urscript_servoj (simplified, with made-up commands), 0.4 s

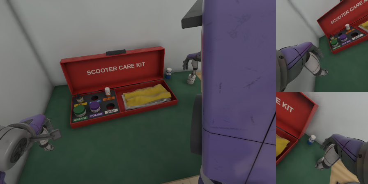R joints 137 87 -79 115 -111 82 -131, 502 -426 113, 5 -2 -100, 92 -39 5, 56, tips 15 11 124, 24 82 125, 6 82 126, -10 40 66. L joints 140 79 -78 121 82 -75 35, 509 285 142, 9 -2 -100, -98 17 -9, 43, tips 14 -17 124, 21 -76 125, 4 -76 125, -13 -77 122. Torso joints 249. Base. Camera 163 197 550, 58 -45 -68, -61 -79 0
right: servoj([2.3824, 1.5235, -1.3852, 2.0040, -1.9447, 1.4318, -2.2780])
right: rq_move(106)
right: set_thumb([0.015, 0.011, 0.124])
right: set_index([0.024, 0.082, 0.125])
right: set_middle([0.006, 0.082, 0.126])
right: set_ring([-0.010, 0.040, 0.066])
left: servoj([2.4424, 1.3702, -1.3570, 2.1149, 1.4261, -1.3055, 0.6105])
left: rq_move(139)
left: set_thumb([0.014, -0.017, 0.124])
left: set_index([0.021, -0.076, 0.125])
left: set_middle([0.004, -0.076, 0.125])
left: set_ring([-0.013, -0.077, 0.122])
set_torso([0.249])
set_base([0.000, 0.000, 0.0000])

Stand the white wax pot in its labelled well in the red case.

right: servoj([2.3122, 1.5822, -1.4043, 1.8817, -1.9454, 1.2945, -2.4014])
right: rq_move(104)
right: set_index([0.024, 0.081, 0.125])
right: set_middle([0.006, 0.082, 0.125])
right: set_ring([-0.010, 0.041, 0.065])
left: set_thumb([0.015, -0.017, 0.124])
